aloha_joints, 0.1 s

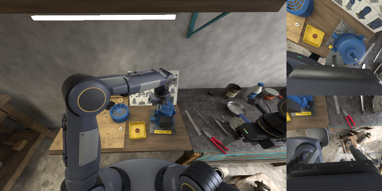R joints -28 -40 -24 115 -36 104 1, 173 -381 1172, 0 0 -100, 0 -100 0, 104. L joints -43 44 3 78 -17 73 78, 413 -104 1084, 0 0 -100, 43 -90 0, 10. Torso joints 561. Base. Camera 51 -4 1576, 69 -2 -73, -3 -100 0
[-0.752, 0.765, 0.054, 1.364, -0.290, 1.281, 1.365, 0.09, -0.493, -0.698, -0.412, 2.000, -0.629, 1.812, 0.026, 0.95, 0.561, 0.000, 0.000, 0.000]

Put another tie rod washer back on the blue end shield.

[-0.751, 0.769, 0.052, 1.373, -0.291, 1.268, 1.367, 0.05, -0.493, -0.698, -0.412, 2.000, -0.629, 1.812, 0.026, 0.95, 0.561, 0.000, 0.000, 0.000]
